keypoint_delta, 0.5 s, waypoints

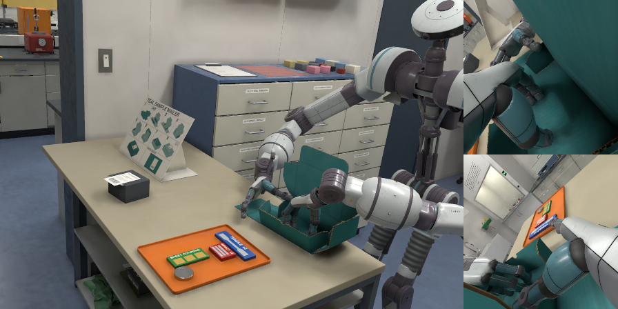R 219 704 1462, 54 22 -81, -84 10 -53, 119, tips 37 -15 151, 37 175 123, 6 180 135. L 309 736 1352, 0 100 0, 60 0 -80, 63, tips 21 -16 153, 29 -100 155, 5 -99 155. Base. Camera 759, 3 33 94, 100 -9 0

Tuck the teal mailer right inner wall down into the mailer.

R485512462525483570575501514t484506503i500504495m500500500 L500516498491500514509500490t501495501i500501500m500498501 B500499500
